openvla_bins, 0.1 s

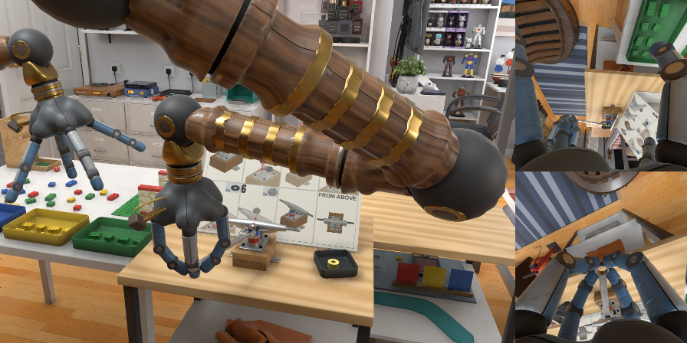R -118 175 820, 3 92 40, -13 -39 91, 17, tips 0 -16 177, 18 -1 178, 4 21 179, -19 1 178. L -385 13 967, 26 92 29, -57 -9 81, 195, tips 0 110 179, 144 0 159, 0 -110 179, -146 0 158. Base. Camera 543, 2 -94 -34

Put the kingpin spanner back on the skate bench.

129 124 126 128 134 130 3 128 128 128 128 128 128 128 128 128 128 128 128 128 128 128 128 128 128 255 128 128 128 128 128 128 128 128 128 128 128 128 128 128 128
